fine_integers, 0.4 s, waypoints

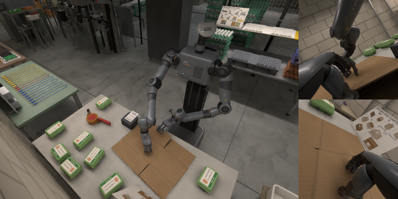R 691 -37 31, 1 0 -100, 67 74 0, 52, tips 19 14 124, 27 83 125, 6 82 125, -16 81 121. L 528 -30 80, 58 -28 -76, -78 5 -62, 61, tips 17 -6 124, 27 -83 125, 6 -84 125, -16 -84 121. Base. Camera 1180 389 1154, -57 -46 -68, -60 80 -4
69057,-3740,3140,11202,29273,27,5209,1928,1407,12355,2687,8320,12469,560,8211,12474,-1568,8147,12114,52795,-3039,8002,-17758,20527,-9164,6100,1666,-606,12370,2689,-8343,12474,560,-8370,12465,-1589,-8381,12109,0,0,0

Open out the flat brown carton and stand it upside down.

68875,-3959,1894,11228,29316,-7,4552,1618,1782,12334,2686,8164,12469,560,7924,12485,-1578,8160,12111,56240,517,10434,-17231,20910,-10770,4482,1607,-1578,12286,2697,-8327,12474,560,-8336,12461,-1597,-8365,12108,-1,0,-3
